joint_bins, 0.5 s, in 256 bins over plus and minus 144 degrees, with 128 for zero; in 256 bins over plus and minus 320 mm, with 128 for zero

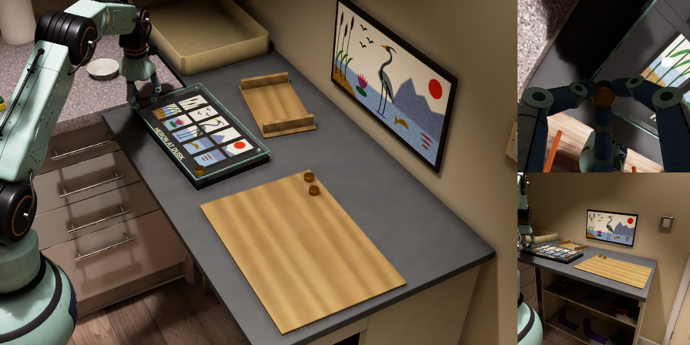R joints -53 49 64 -6 64 128, 373 509 51, -1 -1 -100, 29 -96 0, 18, tips 0 -17 146, 16 7 146, -15 8 146. Torso joints 286. Base. Camera 72 -1130 1171, 28 71 -64, 93 -37 0

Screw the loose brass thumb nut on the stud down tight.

128 128 128 128 128 133 7 128 128 128 128 128 128 128 128 128 128 128 128 128
